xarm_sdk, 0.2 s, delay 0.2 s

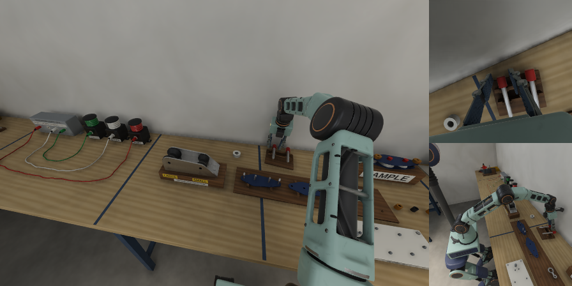R 733 -41 43, 25 -5 -97, -14 -99 1, 44. Base. Camera 4 152 616, 76 15 -64, 20 -98 0
arm.set_servo_cartesian([733.4, -40.7, 42.8, 179.2, -14.9, -8.0])
arm.set_gripper_position(273)
base.move(0.0, 0.0, 0.0)

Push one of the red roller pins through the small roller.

arm.set_servo_cartesian([733.9, -40.3, 40.5, 179.2, -14.9, -8.1])
arm.set_gripper_position(27)
base.move(0.1, 0.0, 0.0)
